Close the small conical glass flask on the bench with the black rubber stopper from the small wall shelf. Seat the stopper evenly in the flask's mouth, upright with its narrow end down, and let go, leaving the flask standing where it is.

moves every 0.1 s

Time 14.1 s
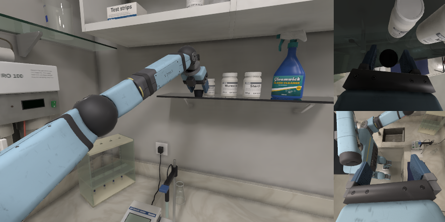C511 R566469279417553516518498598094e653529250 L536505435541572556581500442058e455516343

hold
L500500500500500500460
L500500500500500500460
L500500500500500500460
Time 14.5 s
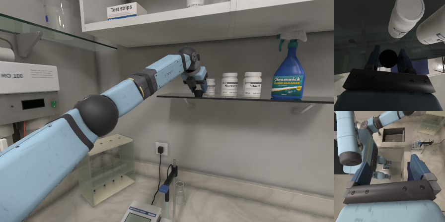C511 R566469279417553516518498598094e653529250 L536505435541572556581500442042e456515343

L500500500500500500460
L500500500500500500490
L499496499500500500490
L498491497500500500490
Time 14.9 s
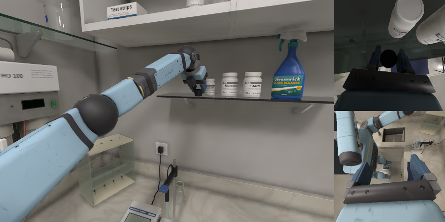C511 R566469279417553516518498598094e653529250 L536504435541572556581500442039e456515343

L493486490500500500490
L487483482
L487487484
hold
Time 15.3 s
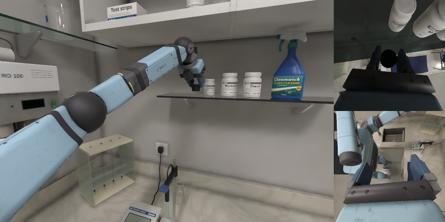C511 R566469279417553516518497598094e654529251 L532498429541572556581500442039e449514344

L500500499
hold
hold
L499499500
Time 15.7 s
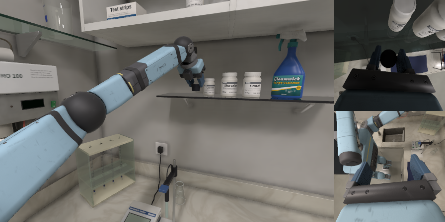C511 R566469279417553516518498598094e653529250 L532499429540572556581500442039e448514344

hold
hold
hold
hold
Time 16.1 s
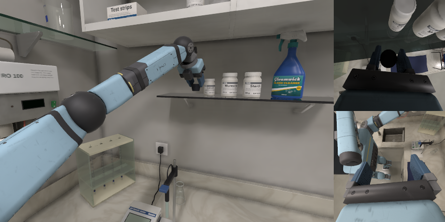C511 R566469279417553516518498598094e653529250 L531498429541572556581500442039e448514344

hold
L490497488
L481496476
L473506472
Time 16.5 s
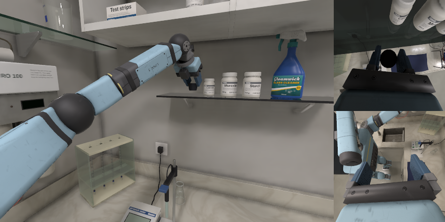C511 R566469279417553516518498598094e653529250 L526498422540572557581500442039e440515346

L470521473500501500500
L474537483500504500500
L481548494499507500500
L486554501499509501500
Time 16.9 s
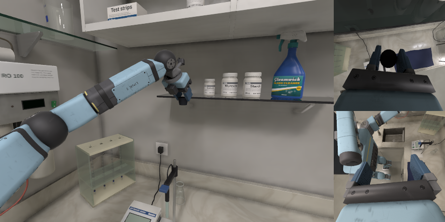C511 R566469279417553516518498598094e653529250 L516515416544572554577500436039e420527349

L488554503499511500500
L489554505499512500500
L489553507500511500500
L490552509500510500500
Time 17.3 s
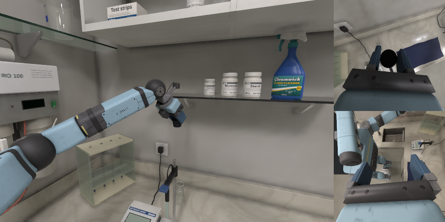C511 R566469279417553516518497598094e653529250 L511539419552572546565500424039e409542349

L491552510500510500500
L491553511500510500500
L491553511500509500500
L491552512500508500500
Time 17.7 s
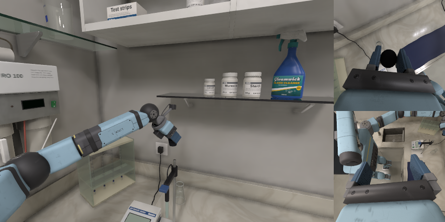C511 R566469279417553516518498598094e653529250 L507562424559572537553500415039e404555348

L491552513500507500500
L492552513500507500500
L492552514500507500500
L492552514500507500500
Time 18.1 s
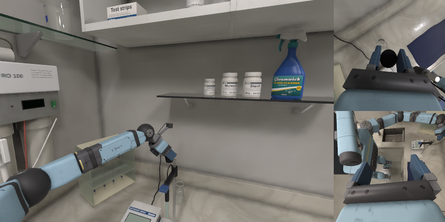C511 R566469279417553516518498598094e653529250 L503586430562572530544500410039e404566346

L493551514500506500500
L494551514500505500500
L495550513500504500500
L496544510500502500500
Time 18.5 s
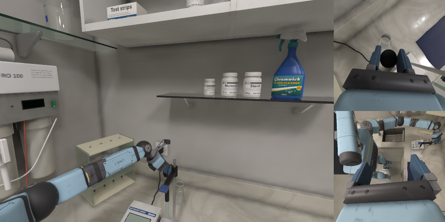C511 R566469279417553516518498598094e653529250 L501608436565572525537500407039e409576345

L497537508
L498527505
L500519503
L500509501
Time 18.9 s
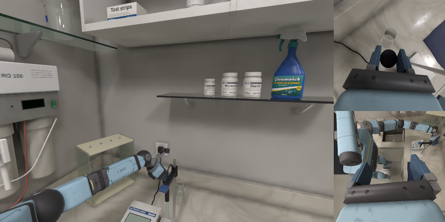C511 R566469279417553516518498598094e653529250 L500619438565572525537500407039e413581344

hold
hold
L500499500
hold
hold
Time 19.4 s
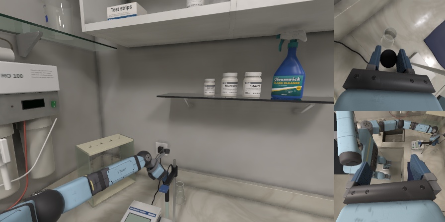C511 R566469279417553516518498598094e653529250 L500619438565572526537500407039e413582344

L510499504502500496500
L520499507503500493500
L525500509503500491500
L526499510504500489500
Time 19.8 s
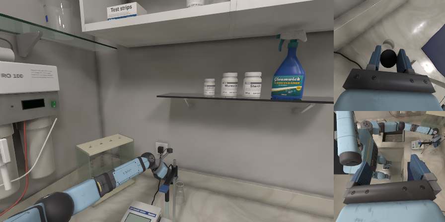C511 R566469279417553516518498598094e653529250 L509619441572563528536499407039e419584344

L524501509504500490500
L520502508504500492500
L514505506503500495500
L509507504501499497500
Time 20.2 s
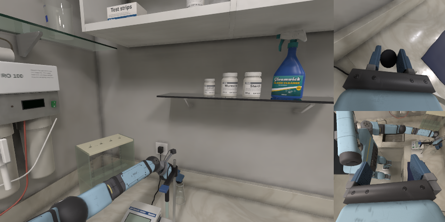C511 R566469279417553516518498598094e653529250 L517621444579554531536500407039e430587344

L504507501
L500506500500500500500
L499504500499500504500
L499502500497500508500
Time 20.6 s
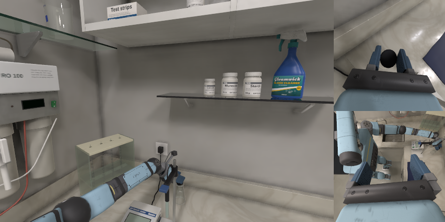C511 R566469279417553516518498598094e653529250 L517623444577557530537500407039e432587343

L500501500496500510500
L501502500496500510500
L501502500497500509500
L500502500497500507500
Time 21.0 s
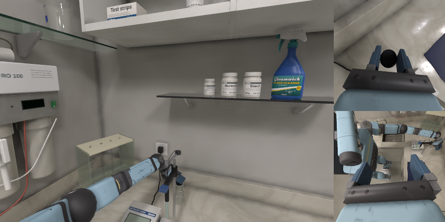C511 R566469279417553516518498598094e653529250 L517624444568568527537500407039e436582345

L500501500498500505500
L500501500499500504500
L500502500
L500503500
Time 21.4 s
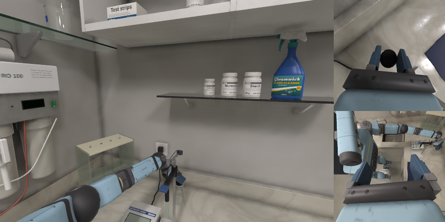C511 R566469279417553516518497598094e653529250 L517624444565572526537500407039e438580346

L500503500
hold
hold
L501503500499500500540
L500503500499500500540
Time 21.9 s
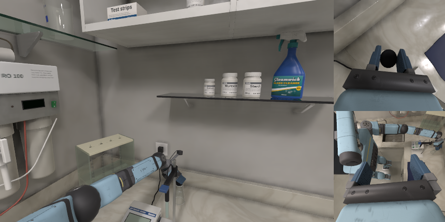C511 R566469279417553516518497598094e653529251 L518624445565572525537500407039e439579346

L500503500500500500540
L500502501500500500533
hold
hold
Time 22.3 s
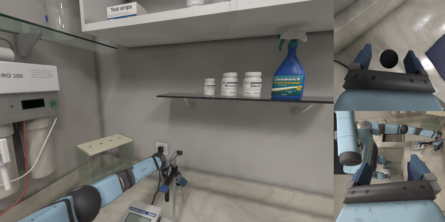C511 R566469279417553516518498598094e653529250 L517625445565572525537500407080e439579346

L500499499
L495494497
L488487495
L480481493
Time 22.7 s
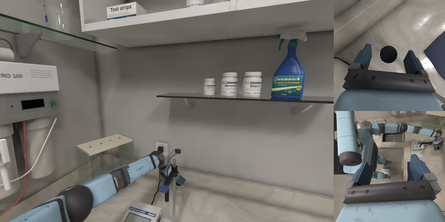C511 R566469279417553516518498598094e653529250 L514621443564572525537500407080e433580346

L474477490
L467475487
L463475486
L464479487
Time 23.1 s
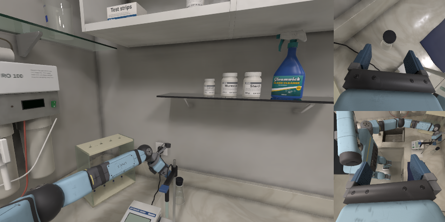C511 R566469279417553516518498598094e653529250 L499610437564572526537500407080e413578345

L469483488
L476488490
L483492493
L491496497
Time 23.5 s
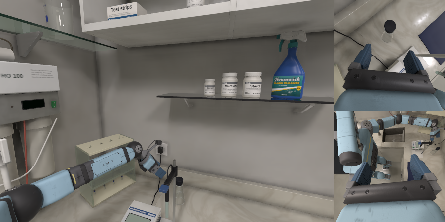C511 R566469279417553516518498598094e653529250 L490605433565572526537500407080e399576342

hold
L500500500
L500500500
hold
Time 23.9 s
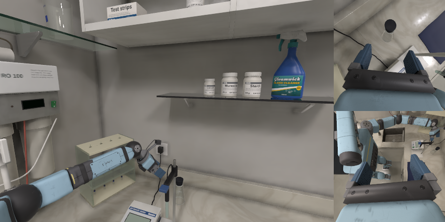C511 R566469279417553516518498598094e653529250 L489605433565572525537500407080e399576342

hold
hold
hold
hold
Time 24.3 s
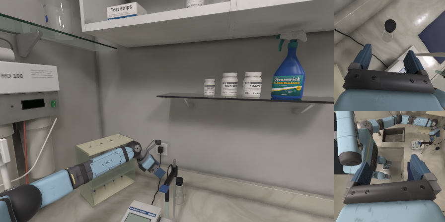C511 R566469279417553516518498598094e653529250 L489605433565572525537500407080e399576342

done
